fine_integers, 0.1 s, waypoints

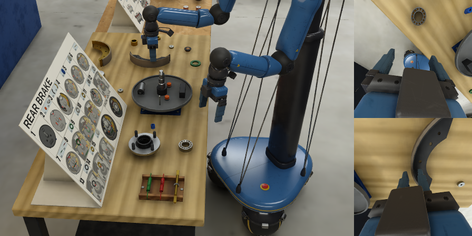R 491 -322 917, 0 0 -100, -33 -94 0, 26. L 501 252 997, 14 1 -99, 8 -100 0, 94. Base. Camera 1182 1396 2038, -33 -70 -63, -90 44 -1
49053,-32178,91733,30964,-5211,-35,2649,50058,25244,99686,-31232,-1301,-2224,9400,0,0,0

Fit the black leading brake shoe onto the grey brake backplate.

49012,-32118,89783,30955,-5251,0,2649,50090,25272,99703,-31260,-1307,-2084,9400,8,-17,-10
